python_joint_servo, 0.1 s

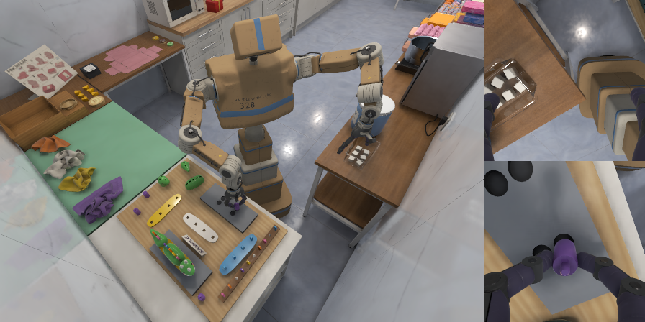R joints 89 23 -108 73 -72 4 48, 455 -249 877, 0 0 -100, -4 100 0, 19, tips 0 -17 146, 0 18 146. L joints 123 38 -127 89 -75 25 -134, 431 359 1041, 0 0 -100, 0 -100 0, 126, tips 0 75 146, 0 -74 147. Torso joints 546. Base. Camera 997 -312 1915, -60 13 -79, 29 96 -7
right.servo_j([1.559, 0.406, -1.883, 1.268, -1.254, 0.070, 0.836])
right.gripper.move(0.019)
right.move_thumb(0.000, -0.017, 0.146)
right.move_index(0.000, 0.018, 0.146)
left.servo_j([2.154, 0.664, -2.218, 1.551, -1.308, 0.444, -2.341])
left.gripper.move(0.126)
left.move_thumb(0.000, 0.075, 0.146)
left.move_index(0.000, -0.074, 0.147)
torso.move(0.546)
base.move(0.000, 0.000, 0.000)

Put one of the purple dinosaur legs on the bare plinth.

right.servo_j([1.554, 0.405, -1.884, 1.266, -1.250, 0.066, 0.836])
right.gripper.move(0.004)
right.move_thumb(0.000, -0.002, 0.139)
right.move_index(0.000, -0.005, 0.136)
